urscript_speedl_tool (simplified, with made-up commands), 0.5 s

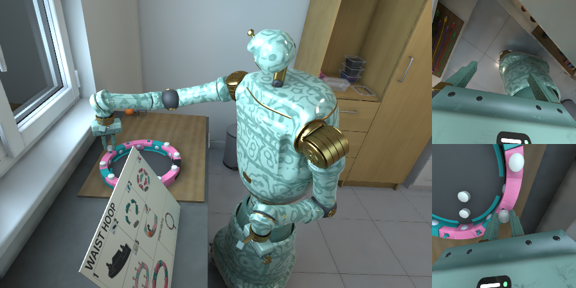R -398 675 958, 0 100 -1, -90 0 -44, 23. L 204 843 581, 0 100 0, -45 0 89, 110. Base. Camera 1533, 5 54 84, 100 -8 0

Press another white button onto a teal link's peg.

right: speedl(in_tool([0.000, 0.001, 0.018, 0.00, 0.00, 0.00]), a=5)
right: rq_move(254)
left: speedl(in_tool([0.000, 0.000, 0.000, 0.00, 0.00, 0.00]), a=5)
left: rq_move(0)
set_base([0.000, 0.000, 0.000])
